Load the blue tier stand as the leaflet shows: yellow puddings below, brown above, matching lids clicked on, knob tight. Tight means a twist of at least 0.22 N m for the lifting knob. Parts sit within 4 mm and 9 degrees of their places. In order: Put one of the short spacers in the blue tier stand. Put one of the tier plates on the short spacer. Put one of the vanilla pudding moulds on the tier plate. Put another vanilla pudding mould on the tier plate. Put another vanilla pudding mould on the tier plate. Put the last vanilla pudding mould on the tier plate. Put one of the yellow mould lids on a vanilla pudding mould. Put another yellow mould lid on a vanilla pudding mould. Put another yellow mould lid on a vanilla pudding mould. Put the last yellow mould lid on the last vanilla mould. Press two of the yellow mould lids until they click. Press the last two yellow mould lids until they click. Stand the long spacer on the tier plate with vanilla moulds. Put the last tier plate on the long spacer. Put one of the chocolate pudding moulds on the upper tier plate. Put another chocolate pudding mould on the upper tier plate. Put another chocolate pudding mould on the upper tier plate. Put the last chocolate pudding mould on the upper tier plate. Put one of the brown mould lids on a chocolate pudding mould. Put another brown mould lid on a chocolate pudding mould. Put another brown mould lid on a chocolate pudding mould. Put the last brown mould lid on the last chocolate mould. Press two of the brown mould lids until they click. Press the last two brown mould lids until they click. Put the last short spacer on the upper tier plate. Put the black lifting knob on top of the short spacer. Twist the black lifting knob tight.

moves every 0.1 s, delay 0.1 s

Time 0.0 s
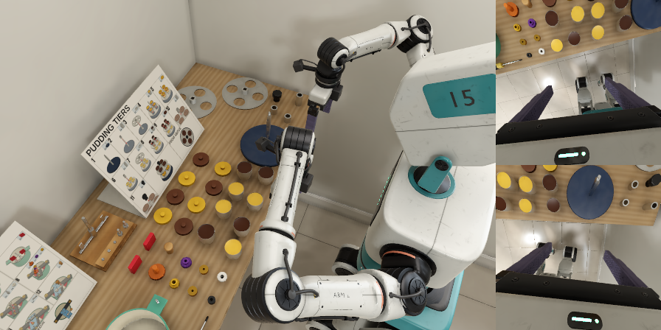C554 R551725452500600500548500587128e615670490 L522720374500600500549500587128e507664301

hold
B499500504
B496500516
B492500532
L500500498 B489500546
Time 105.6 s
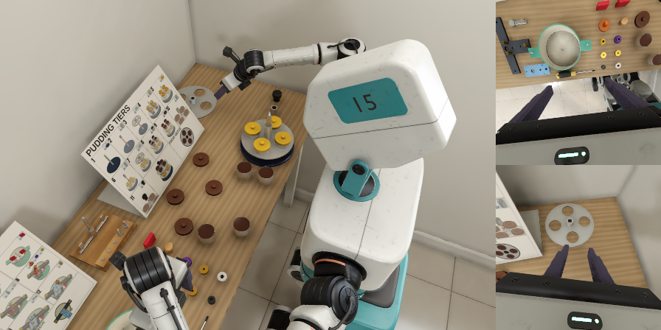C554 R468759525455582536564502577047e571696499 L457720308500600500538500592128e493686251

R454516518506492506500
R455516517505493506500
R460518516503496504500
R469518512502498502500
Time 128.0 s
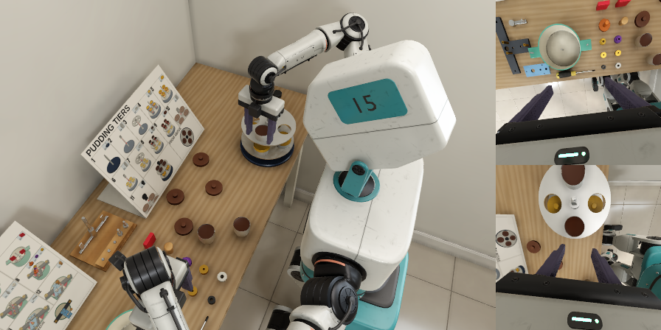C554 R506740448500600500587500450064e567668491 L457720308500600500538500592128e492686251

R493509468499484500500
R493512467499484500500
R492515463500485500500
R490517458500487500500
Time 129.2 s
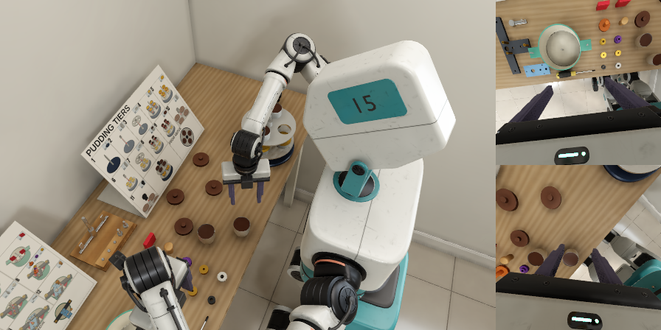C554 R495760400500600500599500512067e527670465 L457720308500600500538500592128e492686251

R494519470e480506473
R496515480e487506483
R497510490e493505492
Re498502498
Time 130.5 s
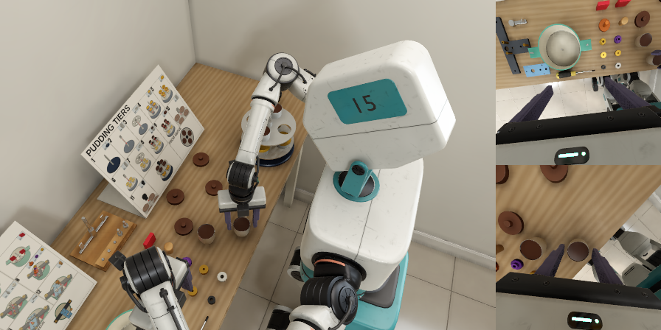C554 R493774391500600500599500512067e518677455 L457720308500600500538500592128e492686251

hold
R500500500
R500500500500500500460
R500500500500500500460
R500500500500500500460
hold
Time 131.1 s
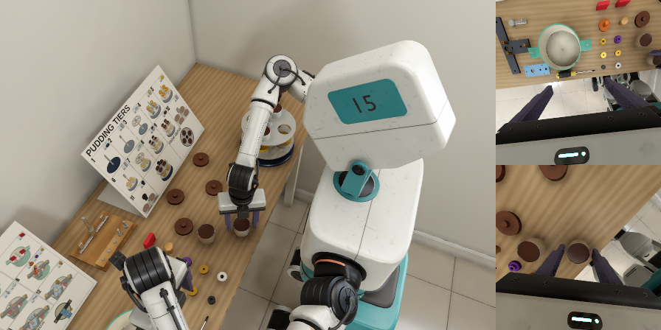C554 R493775391500600500599500512067e518677455 L457720308500600500538500592128e492686251

hold
R500500500500500500460
R500500500500500500490
R500500500500500500490
R500495501500500500490
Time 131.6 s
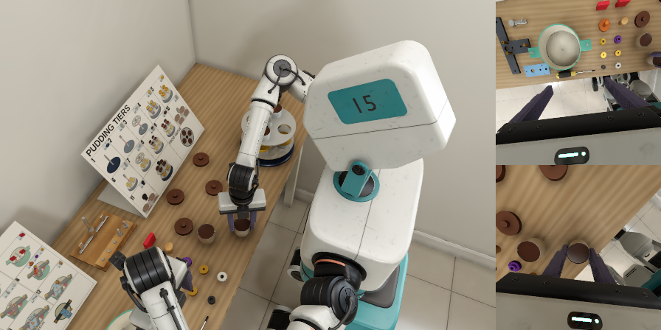C554 R493775391500600500599500512051e518677455 L457720308500600500538500592128e492686251

R500485503
R501475509500499500500
R502467519
R503465528500499499500
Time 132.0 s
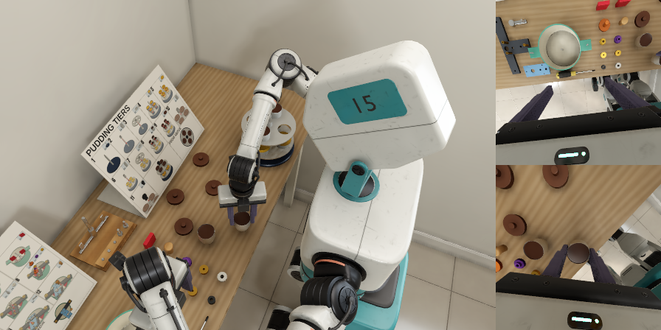C554 R493765395499600500599501513051e523672460 L457720308500600500538500592128e492686251

R504468535e527486529
R504473540500498500500e530489530
R504477543500497500500e531494529
R504480545501497499500
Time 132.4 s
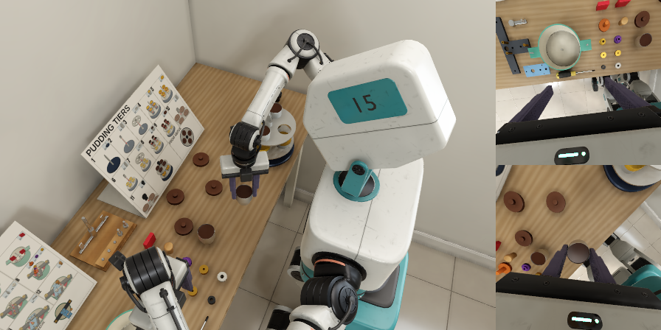C554 R495752412500600499599501516051e536668474 L457720308500600500538500592128e493686251

R504481545501497499500
R504482546
R505482546501498500500
R505483546501498500500
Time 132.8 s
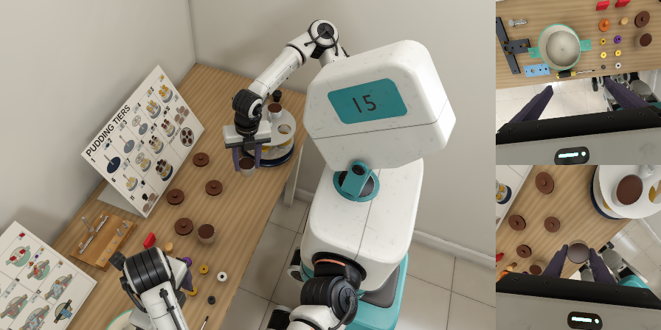C554 R497744433500600499598500520051e551670485 L457720308500600500538500592128e492686251

R504483546501498500500e530503515
R504483546501498500500e528502512
R504483546500498500500
R504484547500497499500
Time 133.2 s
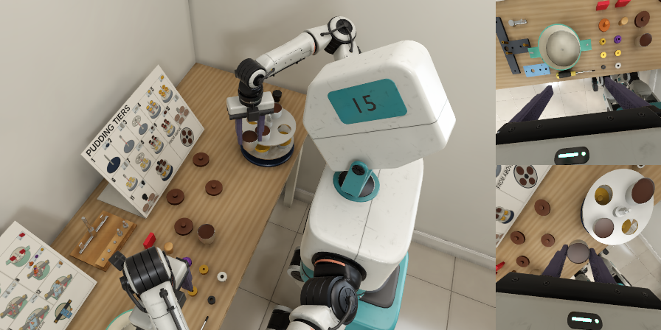C554 R499736453499600499597501523051e564672492 L457720308500600500538500592128e492686251

R504486547501497499500
R504491547501497500500
R504497548501498500500e517507506
R504508543501499500500e514508505
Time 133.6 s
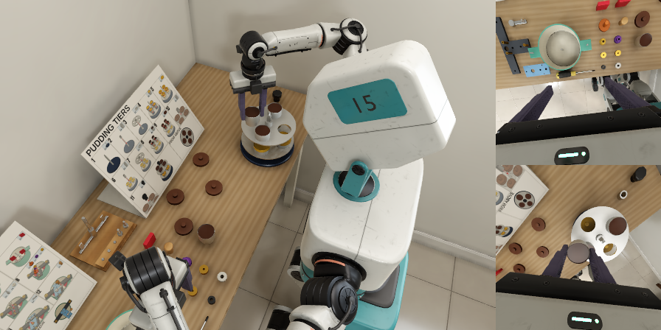C554 R501732474500600499596500527051e573676495 L457720308500600500538500592128e492686251

R503521533501499500500
R502526521501499500500
R501522510501499500500
R500513502
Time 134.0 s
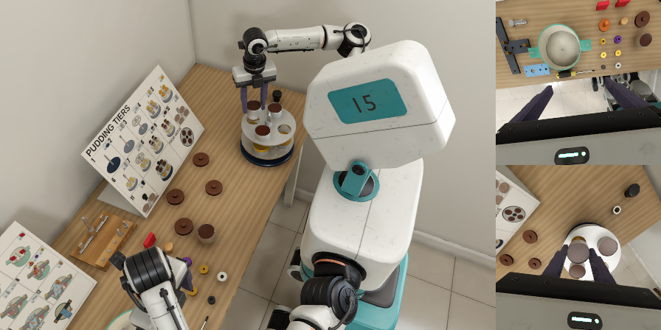C554 R502742485500600500596500529051e576681497 L457720308500600500538500592128e492686251

R500505499
hold
R500500500
hold
R499503500
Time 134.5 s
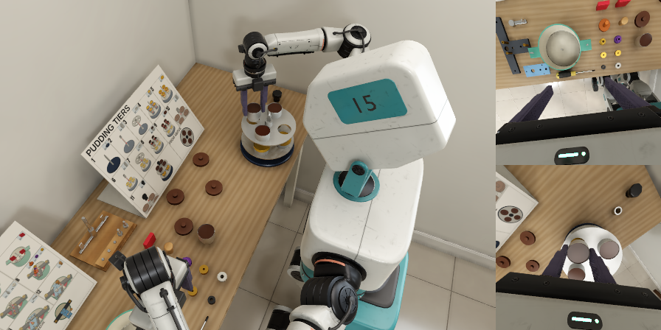C554 R502743485500600500596500529051e576682498 L457720308500600500538500592128e492686251

R499508499
R499512499
R499513500
R500511500
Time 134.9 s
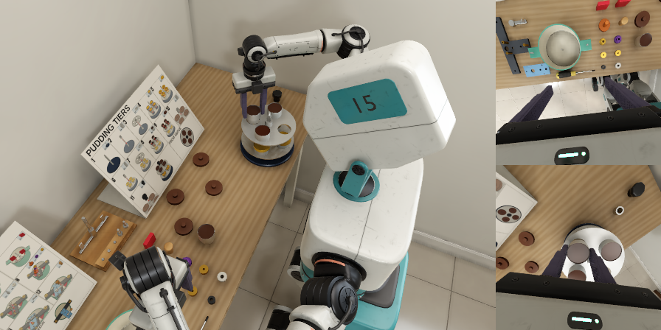C554 R502748484500600500596500529051e575683498 L457720308500600500538500592128e492686251

R500508500
R500505500
hold
hold
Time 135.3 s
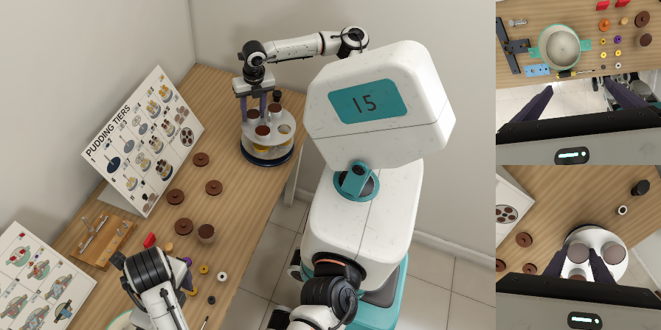C554 R502751485500600500596500529051e575684498 L457720308500600500538500592128e492686251

hold
R500500500500500500514
hold
hold
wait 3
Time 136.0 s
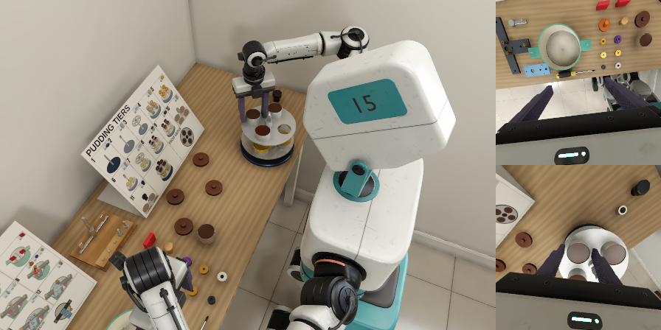C554 R502751485500600500596500529065e575684498 L457720308500600500538500592128e492686251

R500498500
R500488499
R498478496
R491472487e489484494
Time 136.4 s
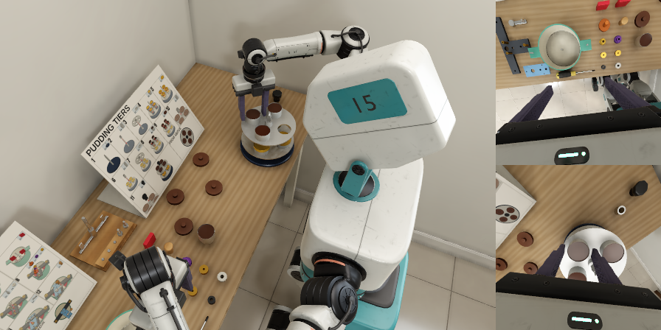C554 R501746484500600500596500529065e575683498 L457720308500600500538500592128e492686251

R484474476
R478488466
R474504460500500500503
R472512458
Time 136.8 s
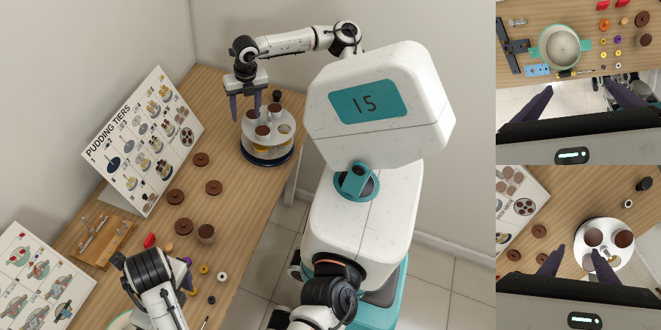C554 R492740470500600501596499529065e563676493 L457720308500600500538500592128e492686251

R472513457e464494484
R473512457e465494482
R474512458e465496480
R475513458
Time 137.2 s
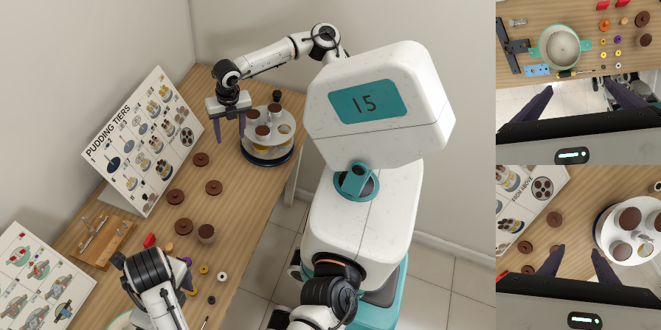C554 R480746451501600501596499529065e546674485 L457720308500600500538500592128e492686251

R476513456
R480513454
R486513453
R491512451
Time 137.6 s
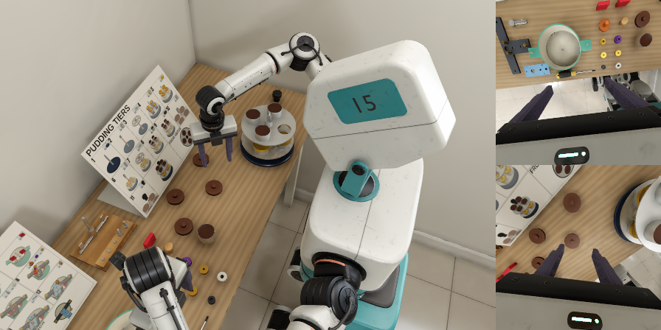C554 R472752431501600501596499529068e532676474 L457720308500600500538500592128e492686251

R493512450e477499472
R494512450
R494512451
R494513451
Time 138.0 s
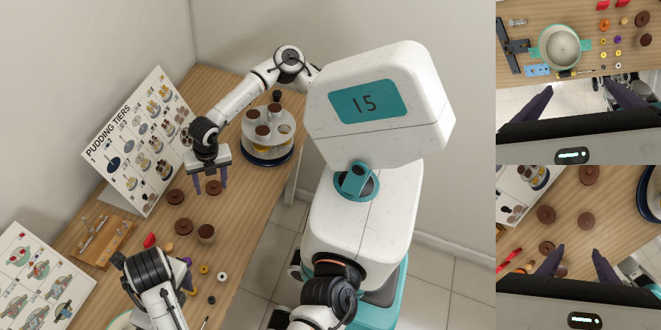C554 R469757408501600501596499529068e521676460 L457720308500600500538500592128e492686251

R494513451
R495514454
R496515460
R497515474
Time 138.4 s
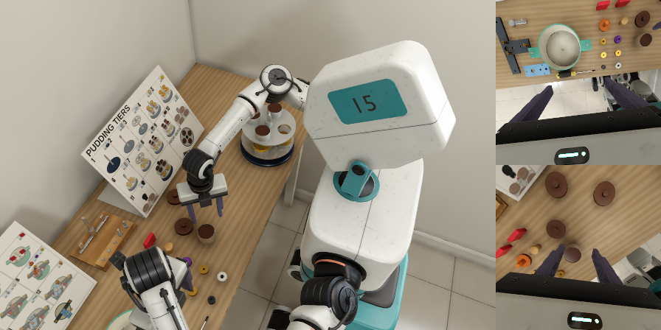C554 R467763388501600501596499529068e513681445 L457720308500600500538500592128e492686251

R498512487
R499507495
hold
hold
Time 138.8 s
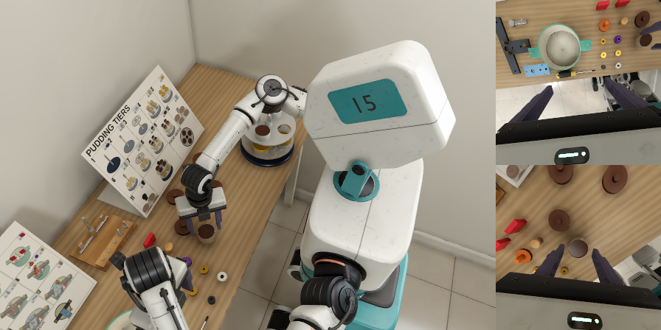C554 R466767384500600500596500529068e511683442 L457720308500600500538500592128e492686251

R500501500
R500509500
R501518500
R501519500
R500514500e499504499
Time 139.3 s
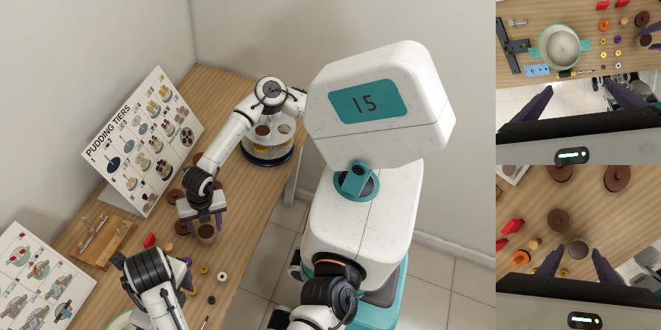C554 R466772384500600500596500529068e511686442 L457720308500600500538500592128e492686251

R500507500e500500499
R500502500
hold
R500500500500500500460
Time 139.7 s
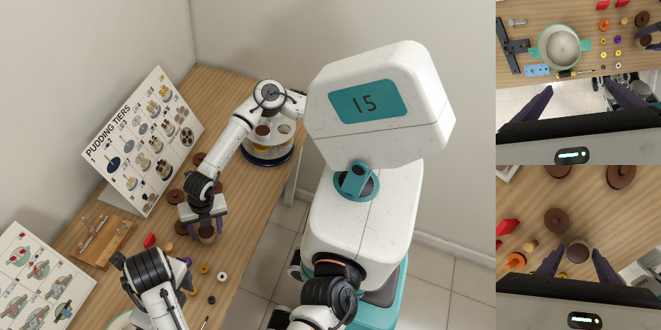C554 R466775384500600500596500529068e511686441 L457720308500600500538500592128e492686251

R500500500500500500460
R500500500500500500460
R500500500500500500460
R500500500500500500490
R500500500500500500490
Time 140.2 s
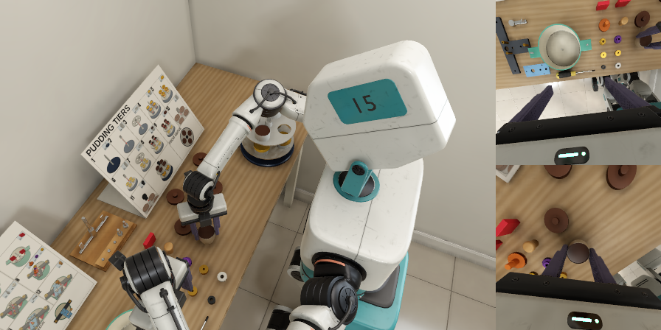C554 R466775384500600500596500529052e511686441 L457720308500600500538500592128e492686251

R501498501500500500490
R505491504
R510483509
R519478518
R528476526
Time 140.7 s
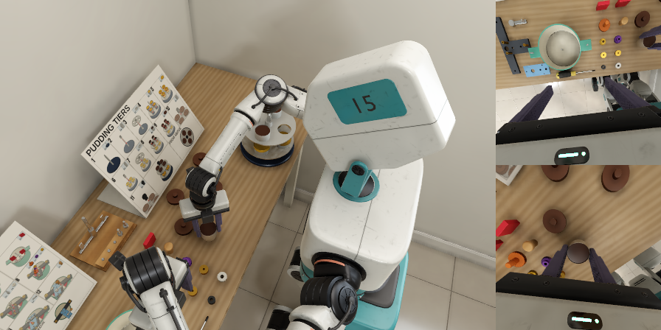C554 R470770387500600500596500529052e514681447 L457720308500600500538500592128e492686251

R533477530
R536479532
R537481533e529483536
R536483534500500499500e532485535
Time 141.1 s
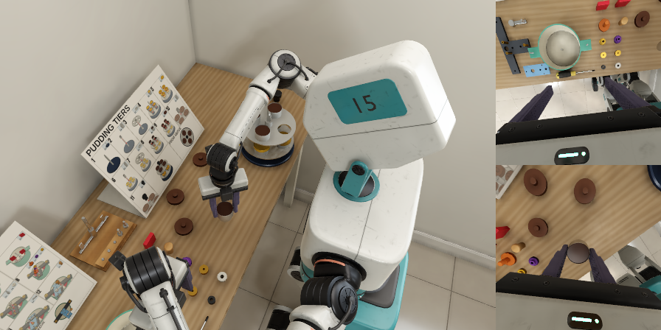C554 R484760401499600500596501529052e526673464 L457720308500600500538500592128e492686251

R535483535e535489535
R534483537e538493534
R532483538e541496532
R531483539e544499530
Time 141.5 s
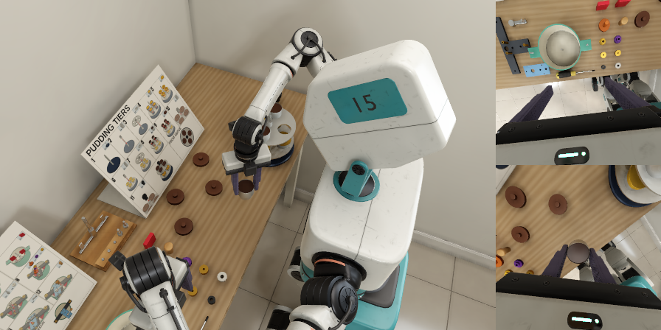C554 R499753416499600499596501529052e543669480 L457720308500600500538500592128e492686251

R529483541e547502528
R527483542e548506526
R525483543e548509522
R523483545e549512519
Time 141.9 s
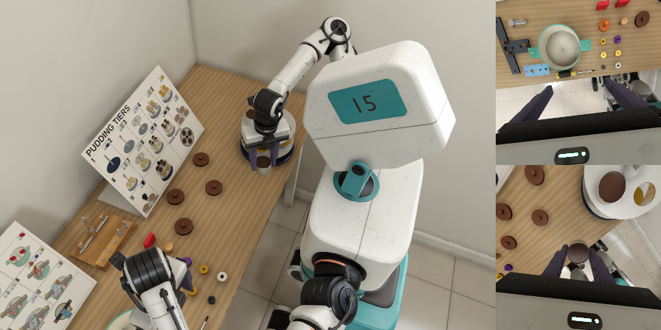C554 R512745434499600499596501529052e565672492 L457720308500600500538500592128e492686251

R521483546
R520484547
R519487547
R519491547
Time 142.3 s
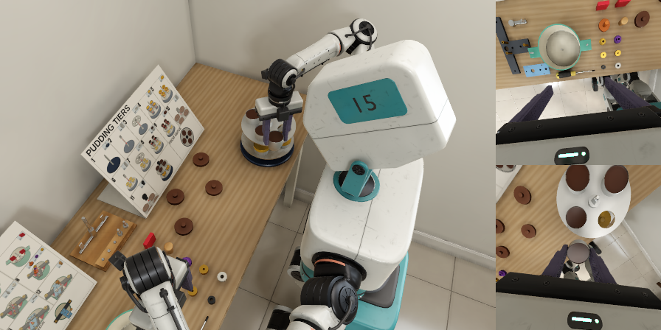C554 R521738454499600499596501529052e585681498 L457720308500600500538500592128e493686251

R518501545
R515511539
R510516525
R504515511
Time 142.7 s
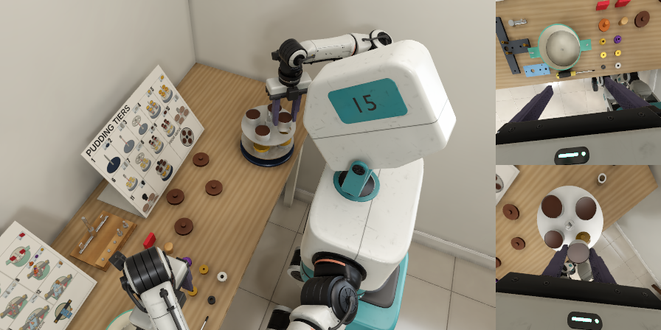C554 R528740472500600499596501529052e598690499 L457720308500600500538500592128e492686251

R501509503
hold
hold
hold
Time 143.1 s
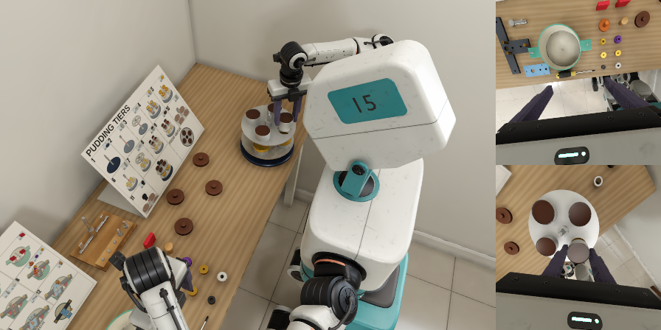C554 R529743473500600500596500529052e598691499 L457720308500600500538500592128e492686251

R500506500
R499512500
R499514501
R500512500
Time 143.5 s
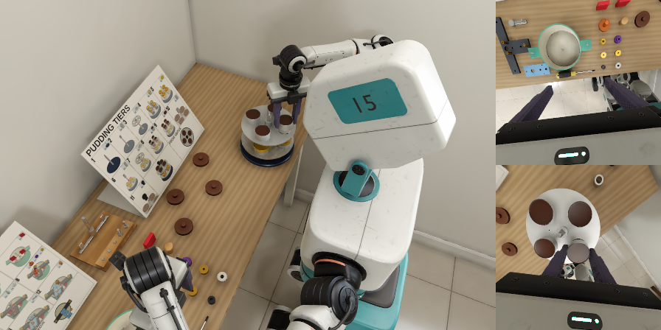C554 R529748474500600500596500529052e598692499 L457720308500600500538500592128e492686251

R500509500
R500507500
hold
hold
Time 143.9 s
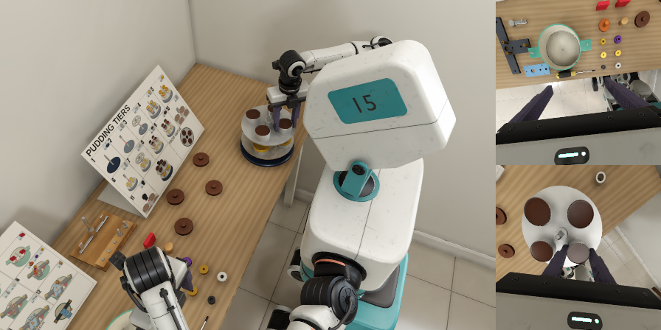C554 R529751473500600500596500529052e599693499 L457720308500600500538500592128e492686251

R500500500
hold
R500501500500500500513
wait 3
R500500500
hold
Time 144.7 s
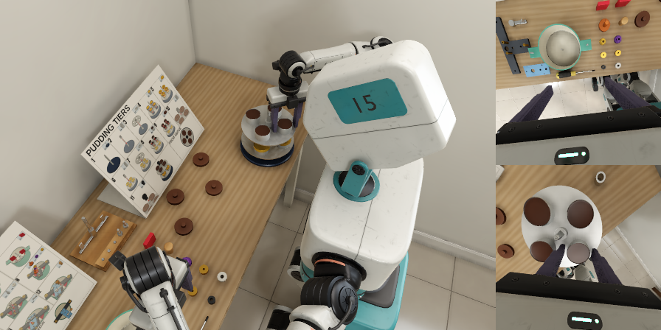C554 R529751473500600500596500529065e599693499 L457720308500600500538500592128e492686251

R500498500
R499489500
R497477499e494488499
R488466498500501500500
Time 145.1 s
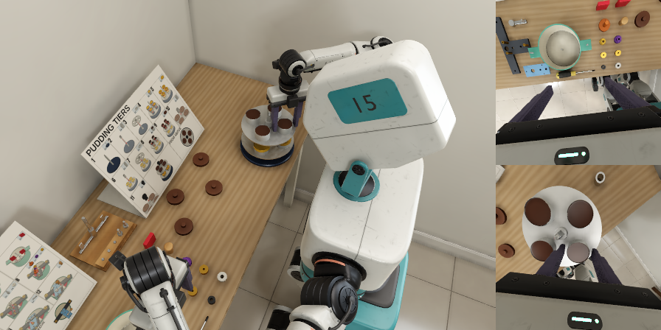C554 R528748473500600500596500529065e598691499 L457720308500600500538500592128e492686251

R478461497
R464472494500501500500
R454487492500501500471
R449502491500502500500e453478492
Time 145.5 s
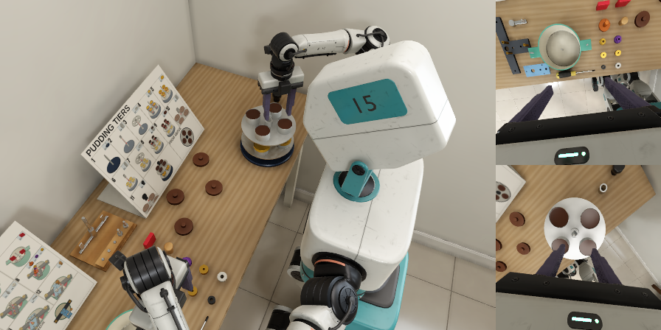C554 R516734471500600500596500527065e582680497 L457720308500600500538500592128e492686251

R448512492500502500500e454484490
R450518492500502501500
R451521492
R451522493500501501500
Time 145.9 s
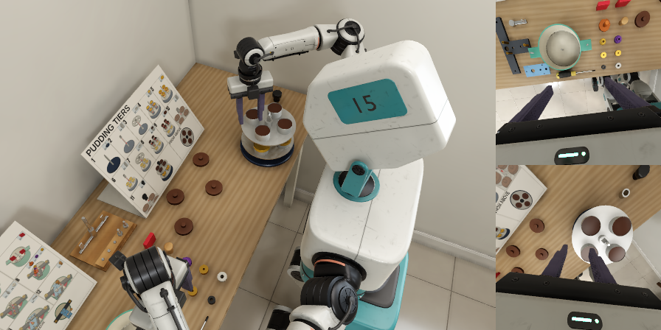C554 R494739468501600500597499525035e561675492 L457720308500600500538500592128e492686251

R451523493500501501500
R452526493501502502500
R454529493501502502500e460510480
R458533494e462514479
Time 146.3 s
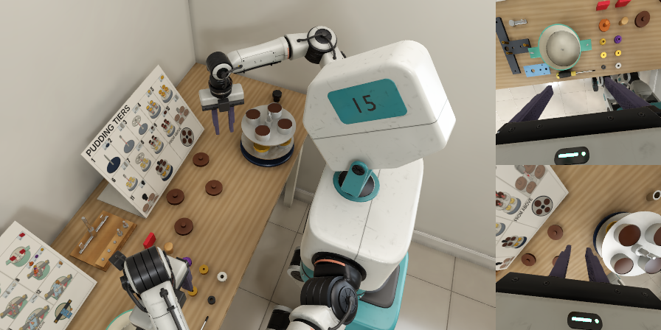C554 R473749464501600500597499522036e542679484 L457720308500600500538500592128e492686251

R462537495500501501500e465519479
R470542496
R479542498
R488534500
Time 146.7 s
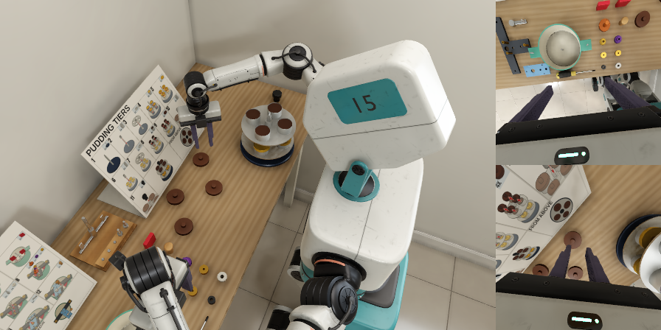C554 R458766461501600499598499521036e529688476 L457720308500600500538500592128e492686251

R495524500
R499512501
hold
hold
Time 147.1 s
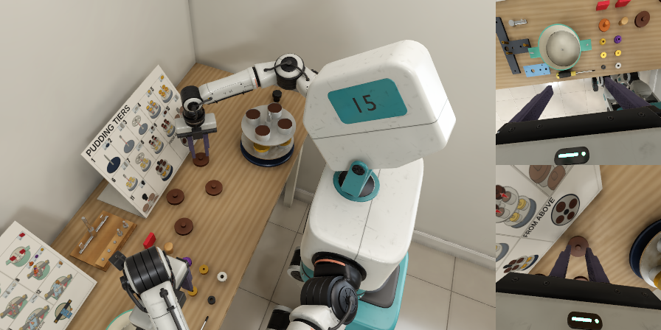C554 R455774462500600500598500521036e528692475 L457720308500600500538500592128e492686251

hold
R500507499
R500513499
R500513500
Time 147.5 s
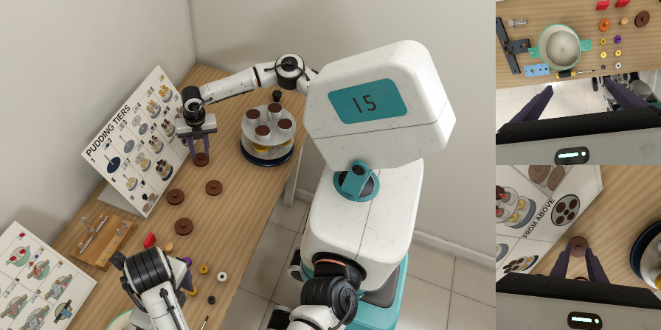C554 R456776461500600500598500521036e528693475 L457720308500600500538500592128e492686251

R499509500
hold
hold
R500500500500501500464
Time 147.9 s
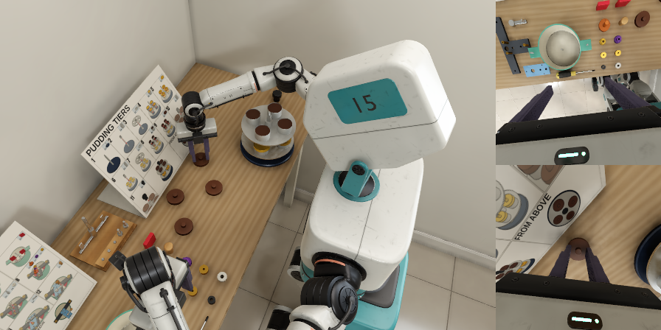C554 R455779461500600500598500521036e527694475 L457720308500600500538500592128e492686251

hold
hold
hold
hold
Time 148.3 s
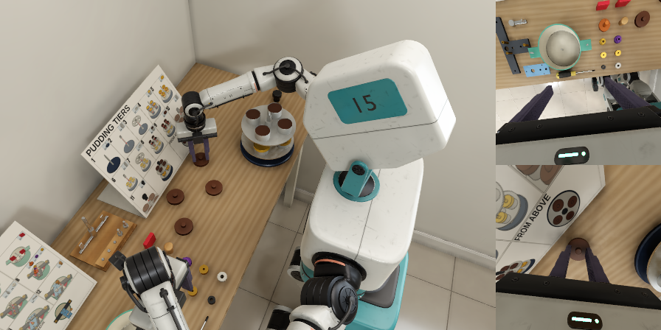C554 R455779461500600500598500520016e527694475 L457720308500600500538500592128e492686251

hold
R500498500
R501488500
R501476501
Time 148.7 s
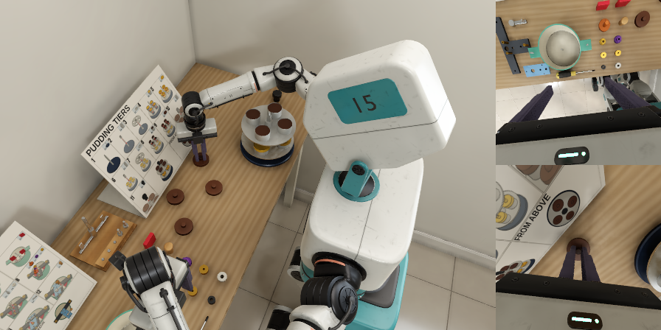C554 R455779461500600500598500520014e528693475 L457720308500600500538500592128e492686251

R502463503
R505454505
R510450510
R515452514
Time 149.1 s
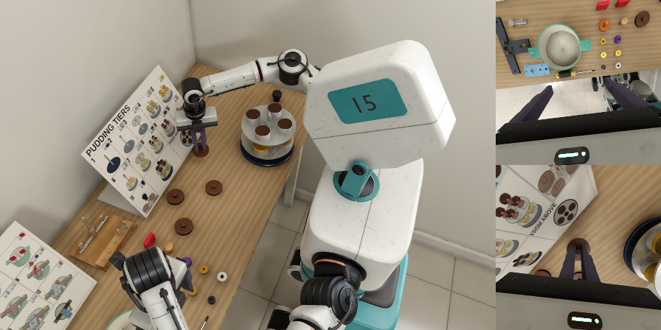C554 R457761463500600500598500520014e532684477 L457720308500600500538500592128e492686251

R522459521e523479513
R529468527e529482517
R534478532
R539486533
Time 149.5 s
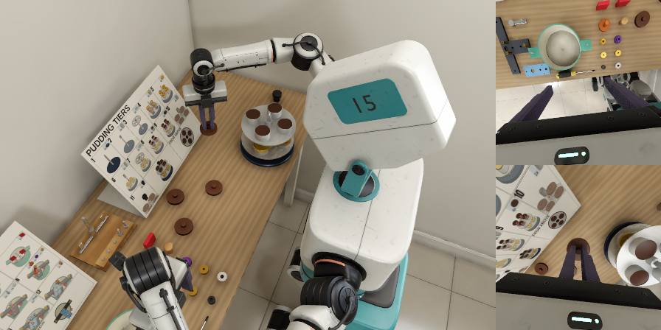C554 R468744473499600500598501520014e545677485 L457720308500600500538500592128e492686251

R542490531
R545491527
R548491521
R550490516
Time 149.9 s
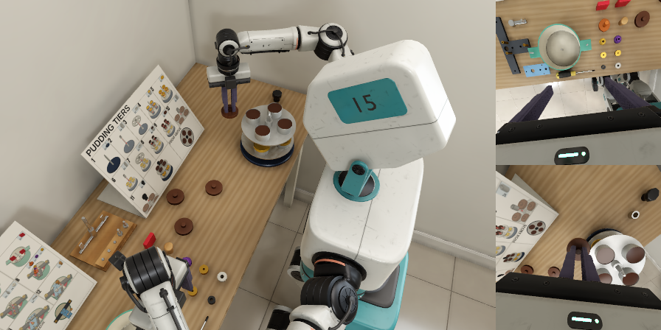C554 R484740485499600500598501520014e560678493 L457720308500600500538500592128e492686251

R551491512e547505510
R551493508
R550498506
R545504505
